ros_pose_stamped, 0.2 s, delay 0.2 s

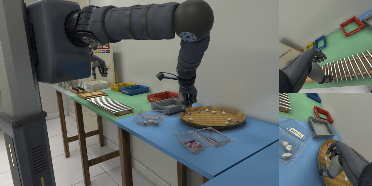R 416 -346 59, 0 0 -100, 89 45 0, 19, tips 17 23 107, 17 71 108, 6 43 74, -10 41 66, -21 39 60. L 420 220 185, 0 0 -100, -100 0 0, 60, tips 15 -10 124, 21 -84 125, 4 -84 125, -12 -85 122, -27 -87 109. Camera -387 -807 352, 73 65 -22, 66 -75 -5
right_pose: {position: {x: 0.4157, y: -0.3459, z: 0.0591}, orientation: {x: 0.523, y: 0.852, z: 0.001, w: 0.000}}
right_gripper: {position: 0.0195}
right_thumb: {thumb_x: 0.0171, thumb_y: 0.0226, thumb_z: 0.1069}
right_index: {index_x: 0.0168, index_y: 0.0708, index_z: 0.1076}
right_middle: {middle_x: 0.0058, middle_y: 0.0434, middle_z: 0.0737}
right_ring: {ring_x: -0.0098, ring_y: 0.0407, ring_z: 0.0657}
right_little: {little_x: -0.0212, little_y: 0.0393, little_z: 0.0597}
left_pose: {position: {x: 0.4200, y: 0.2198, z: 0.1848}, orientation: {x: 0.708, y: -0.706, z: 0.000, w: 0.001}}
left_gripper: {position: 0.0597}
left_thumb: {thumb_x: 0.0151, thumb_y: -0.0097, thumb_z: 0.1243}
left_index: {index_x: 0.0210, index_y: -0.0844, index_z: 0.1255}
left_middle: {middle_x: 0.0041, middle_y: -0.0843, middle_z: 0.1254}
left_ring: {ring_x: -0.0124, ring_y: -0.0853, ring_z: 0.1217}
left_little: {little_x: -0.0275, little_y: -0.0869, little_z: 0.1088}

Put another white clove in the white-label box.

right_pose: {position: {x: 0.4415, y: -0.3782, z: 0.0600}, orientation: {x: 0.649, y: 0.761, z: 0.001, w: 0.000}}
right_gripper: {position: 0.0199}
right_thumb: {thumb_x: 0.0171, thumb_y: 0.0227, thumb_z: 0.1069}
right_index: {index_x: 0.0171, index_y: 0.0713, index_z: 0.1077}
right_middle: {middle_x: 0.0058, middle_y: 0.0434, middle_z: 0.0738}
right_ring: {ring_x: -0.0098, ring_y: 0.0408, ring_z: 0.0658}
right_little: {little_x: -0.0208, little_y: 0.0394, little_z: 0.0589}
left_thumb: {thumb_x: 0.0152, thumb_y: -0.0094, thumb_z: 0.1243}
left_index: {index_x: 0.0209, index_y: -0.0846, index_z: 0.1255}
left_middle: {middle_x: 0.0041, middle_y: -0.0842, middle_z: 0.1254}
left_ring: {ring_x: -0.0125, ring_y: -0.0851, ring_z: 0.1217}
